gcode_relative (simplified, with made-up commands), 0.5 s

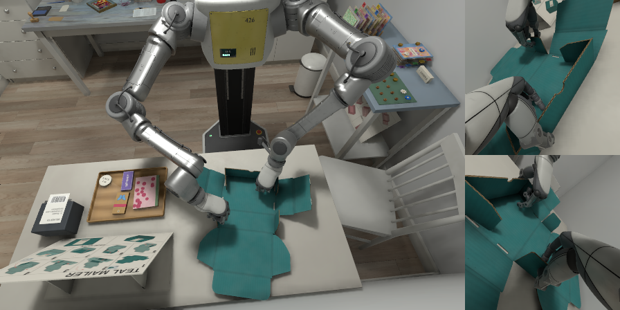R 739 -137 51, 26 -5 -96, 21 98 0, 0, tips 18 42 122, 22 56 123, 7 47 77, -11 43 69. L 603 62 20, -15 12 -98, -80 57 19, 35, tips 12 -8 133, 18 -71 133, 7 -47 79, -11 -43 70. Base. Camera 963 -89 873, -51 3 -86, 8 100 -1

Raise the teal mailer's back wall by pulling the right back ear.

T1 G91 G1 X-44.3 Y11.7 Z13.9 A0.0 B0.3 C-2.1 S0.0
T1 M100 (thumb) 0.3 1.0 -0.6
T1 M100 (index) -0.1 -1.3 -0.5
T1 M100 (middle) 0.1 0.3 -5.5
T1 M100 (ring) 0.0 1.1 -5.6
T2 G91 G1 X-0.1 Y-0.3 Z0.1 A0.0 B0.0 C0.0 S47.3
